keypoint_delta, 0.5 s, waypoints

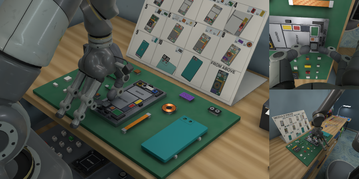R -93 654 927, 0 100 0, -71 0 -70, 21, tips 0 -23 158, 30 124 157, 0 21 160, -30 124 158. Base. Camera 692, -1 55 83, 100 2 0

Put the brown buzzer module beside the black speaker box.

R478486546497499497504499505t500504500i500500499m500497499r500501499 B500500500
